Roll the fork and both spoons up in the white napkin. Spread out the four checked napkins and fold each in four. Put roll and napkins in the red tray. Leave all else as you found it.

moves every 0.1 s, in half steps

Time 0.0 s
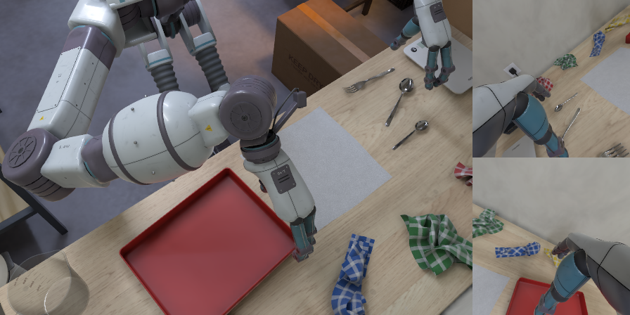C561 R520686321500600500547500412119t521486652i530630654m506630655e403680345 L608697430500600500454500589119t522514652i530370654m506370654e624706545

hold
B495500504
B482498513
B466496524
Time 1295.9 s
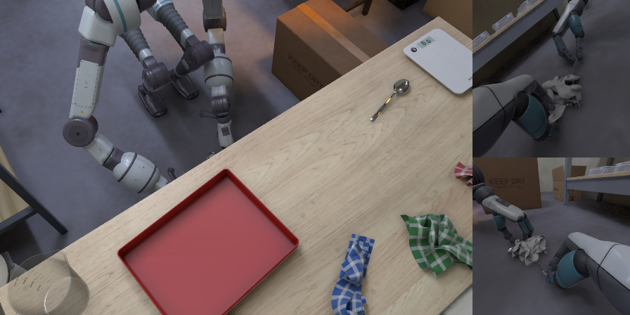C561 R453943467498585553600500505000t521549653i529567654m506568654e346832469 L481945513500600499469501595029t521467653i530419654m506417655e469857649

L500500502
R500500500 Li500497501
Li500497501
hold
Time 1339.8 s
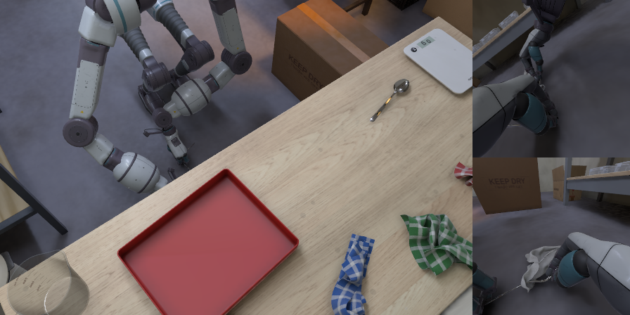C561 R453943467498585553600500505000t512559649i527560652m505570655e346832469 L425945499501600500434501575000t522452652i530436654m505434653e496861588

Rt513523490m501487494
Rt512510496i501495497m501494496
Rt508489502i501511501m501506499
Rt506479503i501517502m501508498
Rt506473504i501524503m500510499
Rt509477503i502520503m500509501
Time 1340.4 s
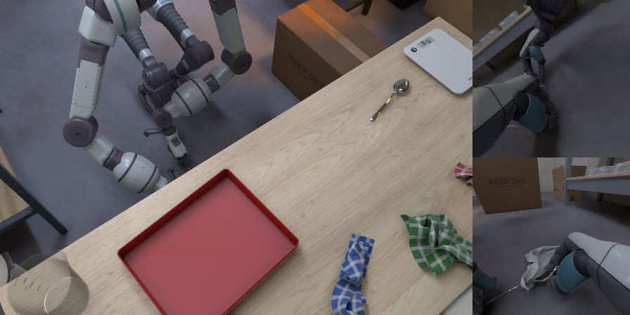C561 R453943467498585553600500505017t516540652i529576653m506578653e346832469 L425945499501600500434501575000t523452652i530436654m505434653e496861588

Rt509484501i502510501
Rt504497501i501501501m500503501
Rt501503500i500497500
Rt499505500i499499500m500499500
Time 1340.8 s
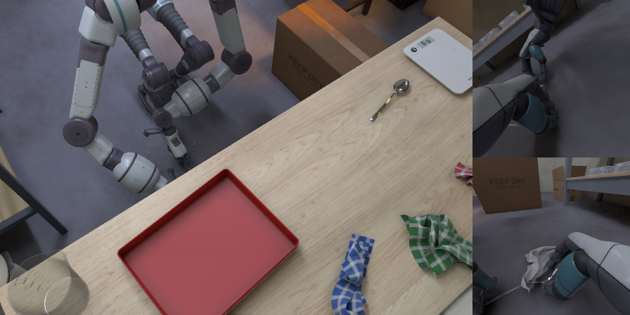C561 R453943467498585553600500505036t523528654i530585655m506584655e346832469 L425945499501600500434500575000t522452652i530436654m505434653e496861588

Rt499509499i499497499m500496499
Rt499507499i500498499
hold
hold
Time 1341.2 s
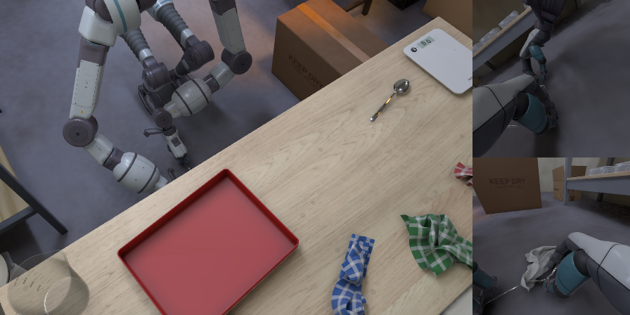C561 R453943467498585553600500505027t521534653i530582654m506581654e346832469 L425945499501600500434500575000t522452652i530436654m505434653e496861588

hold
hold
R503486494498498500500
R503472490496496500500t501499500i500503500m500503500 Lt500472488i499521490
R503460484492496499500t501494500i500507500m500508500
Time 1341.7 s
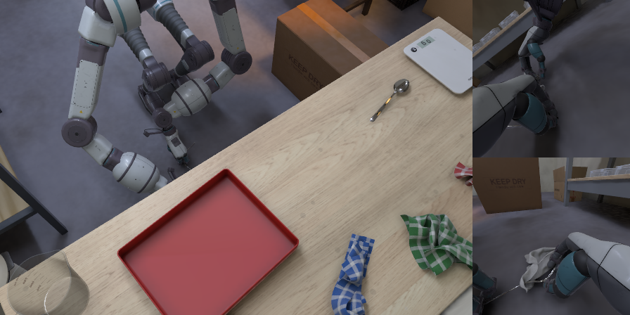C561 R454940466497586552600499506027t521534653i530583654m506581654e345831468 L425945499501600500434500575000t522452652i529435654m505435653e496861588

R503458486490494499500t501491501i500508501m500510501
R503460486486492499500i500506501
R505468490486490499500m500504500
R504480496484490498500t500498500
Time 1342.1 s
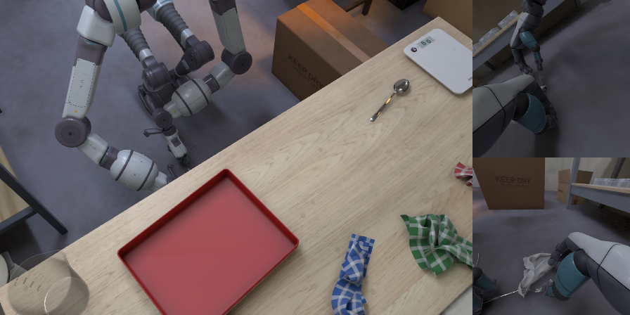C561 R455933463495590543599500512045t522526654i530591655m506591655e342826464 L425945499500600500435500576000t520452652i527435654m505434654e496861588

R509492507482490496500
R516498518478488496500e501490490
R526500525474486496500e507492489 Lt503472488i502522489
R533500531472484493500e511498493
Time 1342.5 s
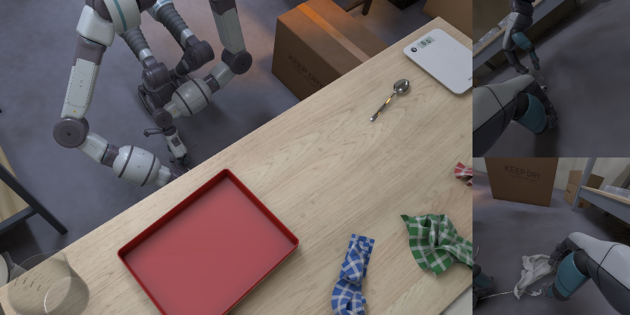C561 R458932465494596528598500521046t522525654i530591655m506592654e342824462 L425945499500600500435500576000t520452652i528435654m505433654e496861588

R535502535474486494500e512504499
R533500531478488494500e512506501 Li499520491
R528500525482490494500e510506501
R515500513
